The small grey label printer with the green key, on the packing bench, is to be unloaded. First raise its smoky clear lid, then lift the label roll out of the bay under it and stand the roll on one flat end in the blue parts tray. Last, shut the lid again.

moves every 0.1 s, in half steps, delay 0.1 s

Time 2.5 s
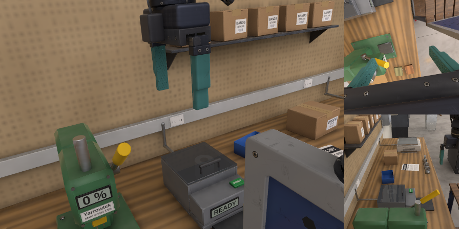C522 R500531344500600500546500411110e615489297

hold
R503508510500494500500
R507524527502486499500
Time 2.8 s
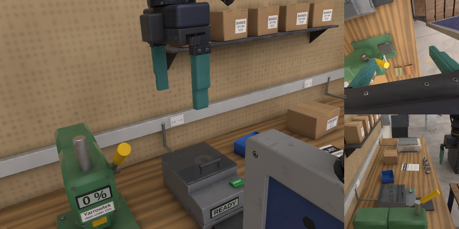C522 R500531344500600500546500411110e615489297

R514542547503476500500
R519558563504466499500
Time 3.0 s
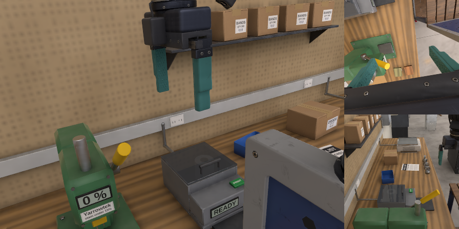C522 R501534348500600501551500414110e615489299

R523568575504458499500
R523574582506454498500
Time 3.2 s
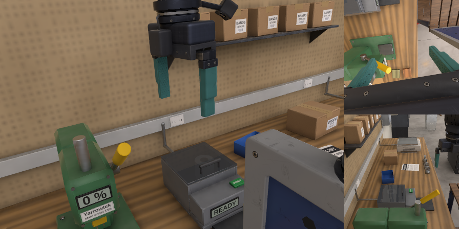C522 R503540354500600502561501421110e616489300

R523574582506454498500
R525572581506454498500
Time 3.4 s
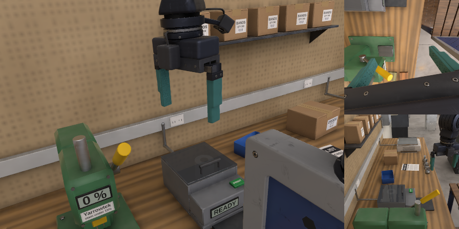C522 R504546360500600504571502429110e616490303

R524572579506454498500
R524570579506452498500
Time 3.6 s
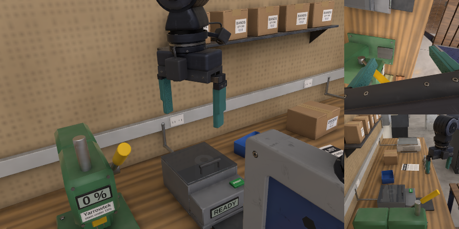C522 R506550365500600505577503437110e617490304

R523570578506452498500
R523570578506452498500
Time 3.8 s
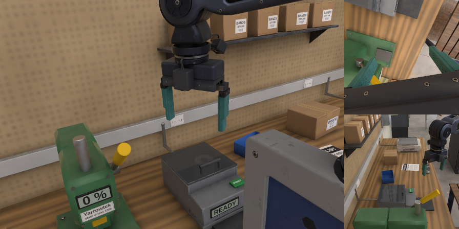C522 R508557373500600507587503451110e617492309

R523570578506454498500
R523568578506454498500
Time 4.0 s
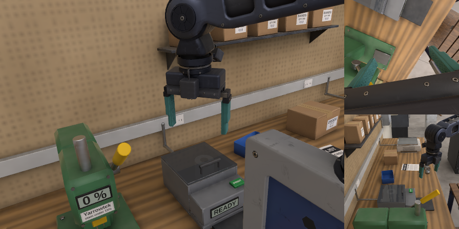C522 R509562378500600508592503460110e618492310

R521568576506454498500
R521568576506452498500
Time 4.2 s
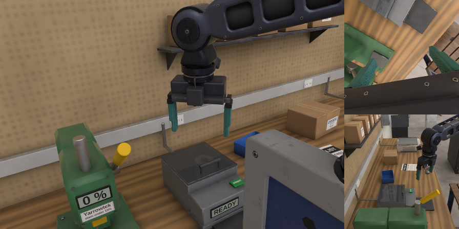C522 R512569386499600510597503476110e618494316

R521570576506452498500
R523570578506454498500
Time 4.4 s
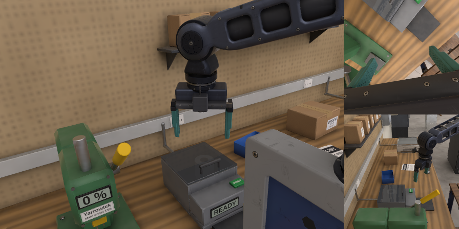C522 R513574392498599511599503489110e619496320

R523572578504454499500
R523570578504454499500
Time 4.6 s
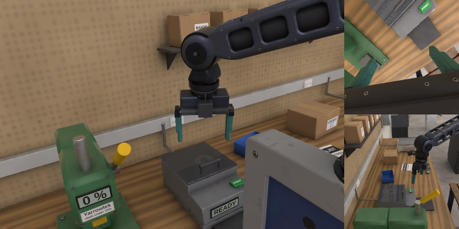C522 R515580399497599512600503502110e619498324

R522572581504452499500
R522572581507452500500
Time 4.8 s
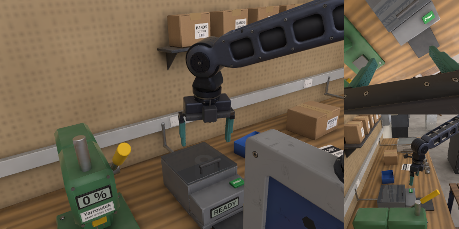C522 R517586405496599513599502516110e620500329

R523574582507454500500
R522572581507456500500
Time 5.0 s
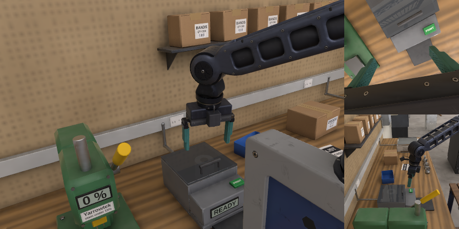C522 R518591410494599514597502526110e620501331

R521566572504460499500
R517554560504468499500
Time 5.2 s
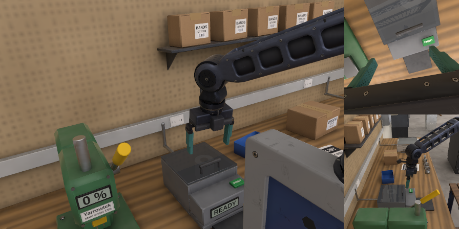C522 R520598418493599515591501540110e622506339

R511536539503478498500
R507520522
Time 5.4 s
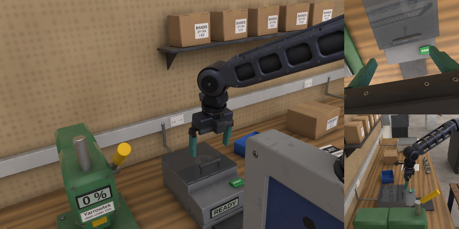C522 R521602422492599515588500547110e622508342

hold
hold
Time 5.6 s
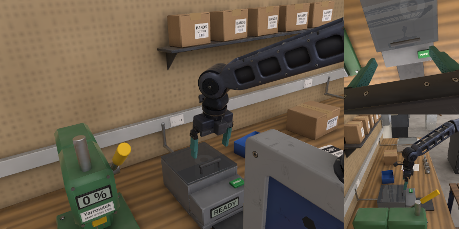C522 R521603423492599515587500549110e622509343

hold
R500502500
R502520509500502500500
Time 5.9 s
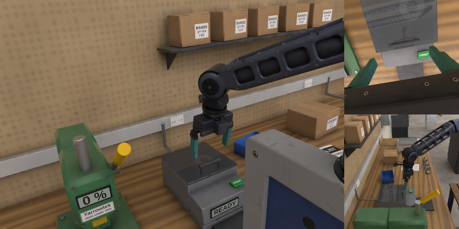C522 R522603424492599515587499549110e622509343

R503542518
R503568525498504501500
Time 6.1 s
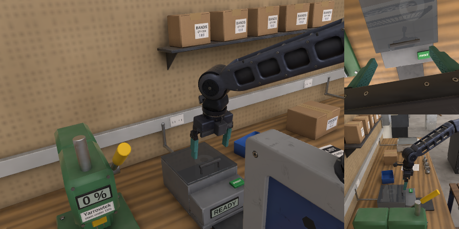C522 R522605425492599515587499549110e622510344

R503582528498506501500
R501580524
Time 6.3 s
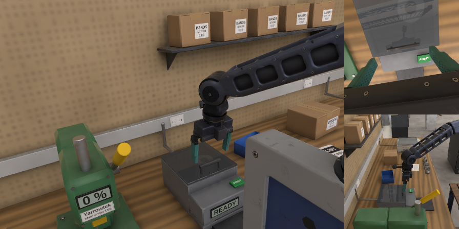C522 R522612427492599515588500547110e621512347

R499568518
R498542511
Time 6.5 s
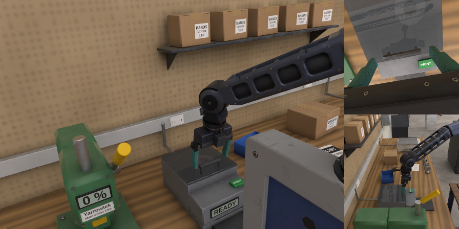C522 R522618429492599515589500546110e619515349

hold
hold
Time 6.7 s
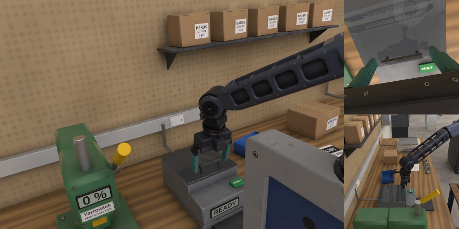C522 R522621429492599515589500546110e619516350

R500500500503500500460
R500500500503500500460
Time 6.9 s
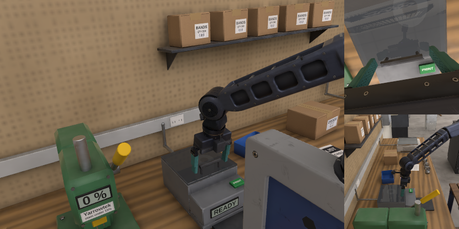C522 R522621429492599515589500546110e619516350

R500500500500500500460
R500500500500500500460
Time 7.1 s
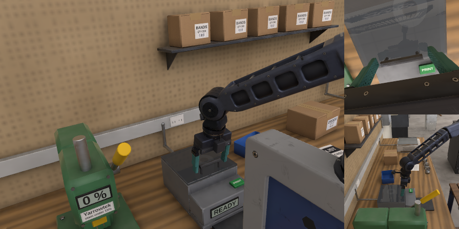C522 R521621429492598516589500546092e619516350

R503500500500500500490
R503500500500500500490
R501496502500500500490
R499476506503500500500
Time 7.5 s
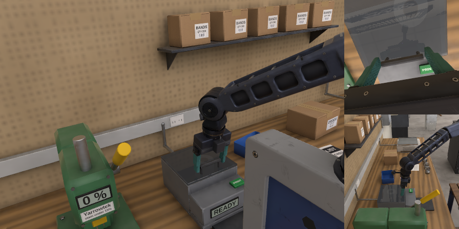C522 R521621429492598516589500546092e619516350

R495452514505500504500
R489422526511500504500
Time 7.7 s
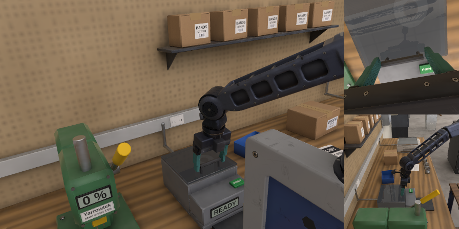C522 R521619430492598516589500546092e619516350

R484402539512500506500
R475394553516500508500
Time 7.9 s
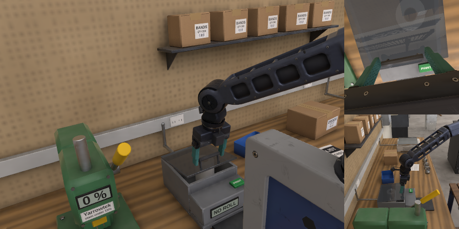C522 R520613431491598518589500546092e619514349

R469396565516500508500
R464404576517500510500
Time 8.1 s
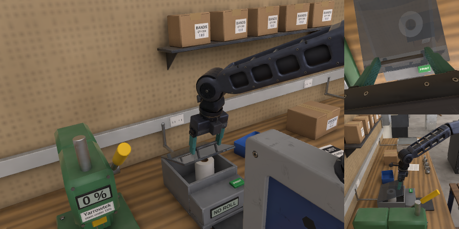C522 R518602437488597523589500546092e619513347

R459412585516500508500
R454424593516500508500
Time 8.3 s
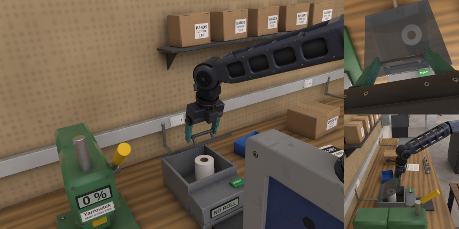C522 R514594443486595527589500547092e617515348

R450434601517500510500
R448448605517502510500
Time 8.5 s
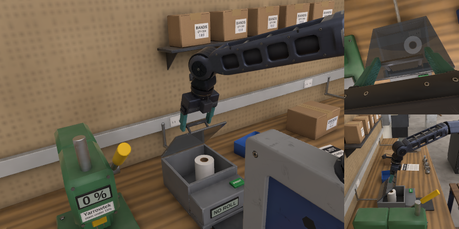C522 R511588450484594530588500547092e614518351

R446460612517502510500
R444476613516502508500
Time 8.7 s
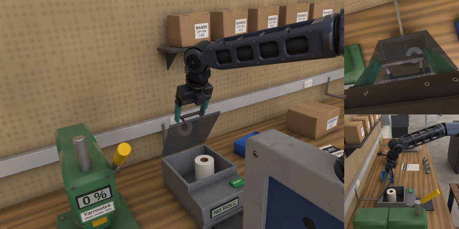C522 R507585457482592534588500547092e612520352

R446488609516502508500
R453498594515500507500
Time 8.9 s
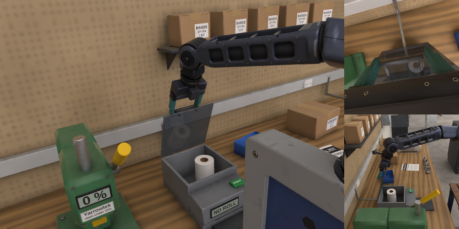C522 R503583465480591537589500547092e606527356

R464504576512500506518
R478506548
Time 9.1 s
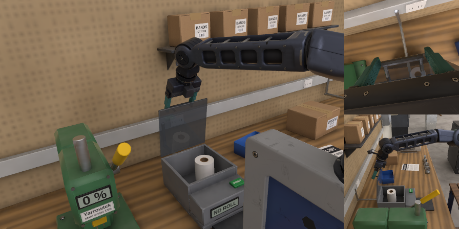C522 R498583474478588541588500547092e599537361

hold
hold
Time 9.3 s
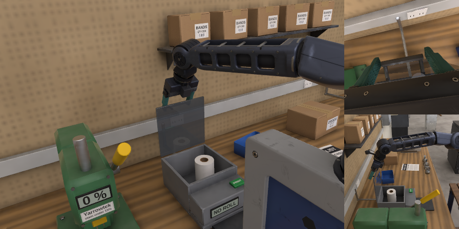C522 R497583477478588542588500547092e597540362

R499502506
hold
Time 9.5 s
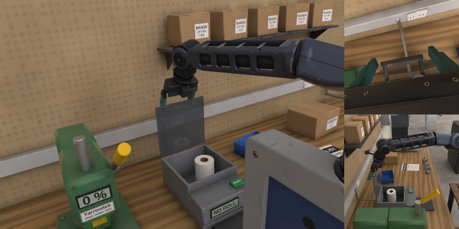C522 R497583477478588543589500547110e597540362

hold
hold
R504474492
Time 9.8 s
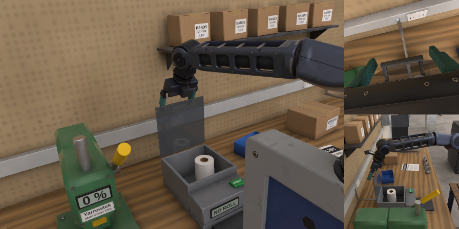C522 R497583477478588543589500547110e597540363

R509446481
R518412467500502500500e521458477
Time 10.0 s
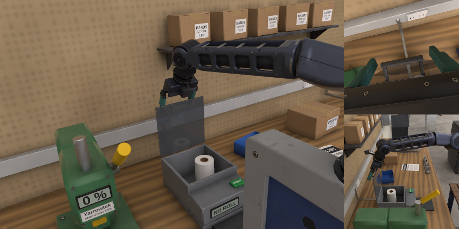C522 R497582477478588543589500547110e597539362

R526396454500506500500
R541412435497518500500
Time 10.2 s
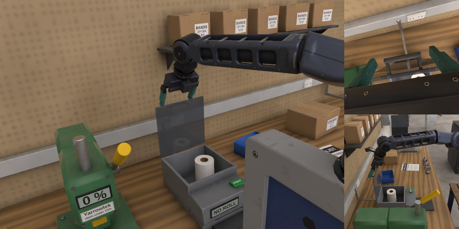C522 R498575474478587543589500546110e600534359

R551442415496530501500
R561482408493542500500
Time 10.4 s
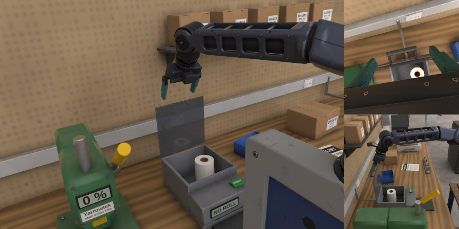C522 R502567469480588544591500542110e603526354

R562514409493546500500
R556544424490548500500
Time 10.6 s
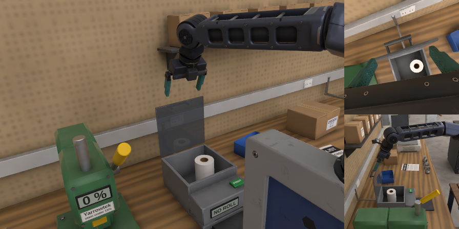C522 R505566463483588544594501534110e606522351

R549564439490550500495
R538586457490550500500
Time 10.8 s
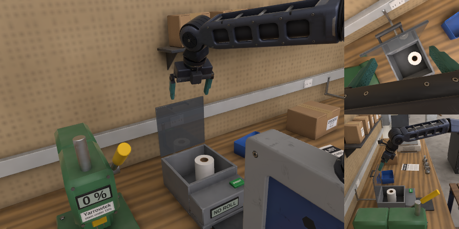C522 R511569455491589544599502517110e609514343

R529602471492550499489
R521616485492550499500
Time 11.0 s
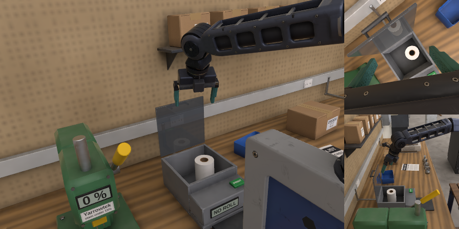C522 R514576452497590542600502503110e607513342

R514628492492550499500
R511632494493548500500
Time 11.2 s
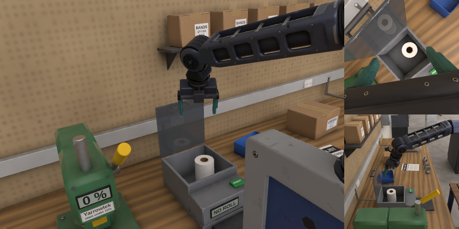C522 R516586451503591540599502488099e604515343

R510634497493548500495
R510632497493548500500e461550534
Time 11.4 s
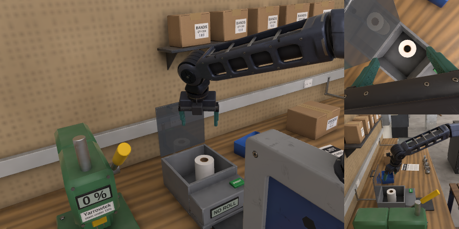C522 R517597450508592538597502475094e601519345

R510626500493546500500
R507608500493540500500
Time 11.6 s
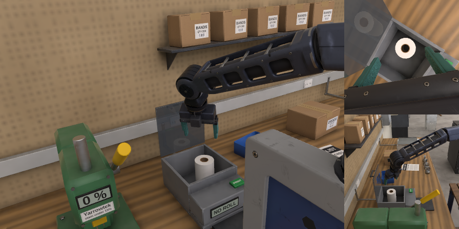C522 R518608450513593534592501462094e598523347

R506584498494530499500
R504552499497518500500
